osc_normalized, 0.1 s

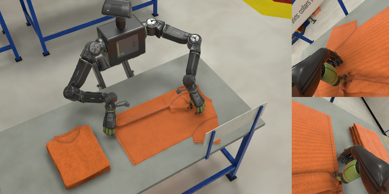R 494 -324 23, -4 3 -100, 82 -57 -5, 36, tips 15 22 124, 21 72 125, 4 72 125, -12 73 121, -28 74 109. L 618 204 23, -5 -1 -100, -99 -11 5, 36, tips 15 -21 125, 21 -72 125, 4 -72 126, -12 -73 122, -28 -75 109. Base. Camera 1598 -709 1721, -56 31 -77, 50 86 -1

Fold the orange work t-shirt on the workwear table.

[0.037, -0.011, 0.001, -0.023, -0.030, 0.000, 0.26, 0.000, 0.000, 0.000, 0.000, 0.000, 0.000, 0.000, 0.000, 0.000, 0.000, 0.000, 0.000, 0.000, 0.000, 0.000, 0.037, -0.008, 0.001, -0.003, -0.031, -0.013, 0.26, 0.000, 0.000, 0.000, 0.000, 0.000, 0.000, 0.000, 0.000, 0.000, 0.000, 0.000, 0.000, 0.000, 0.000, 0.000, 0.000, 0.000, 0.000]
